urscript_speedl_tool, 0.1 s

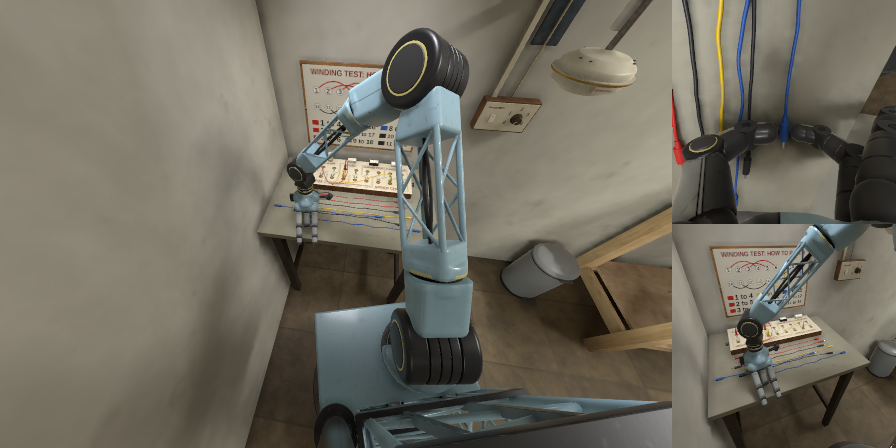R -115 785 592, 0 100 -6, 0 -6 -100, 15, tips 0 -20 155, 30 122 159, 0 18 159, -30 124 157. Base. Camera 787, 0 81 59, 100 0 0

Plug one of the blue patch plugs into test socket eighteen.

speedl(in_tool([-0.003, -0.004, -0.008, 0.00, 0.00, 0.00]), a=5)
rq_move(237)
set_thumb([0.000, 0.030, -0.010])
set_index([0.000, 0.000, 0.000])
set_middle([0.000, -0.030, 0.000])
set_ring([0.000, 0.000, 0.000])
set_base([0.000, 0.000, 0.00])
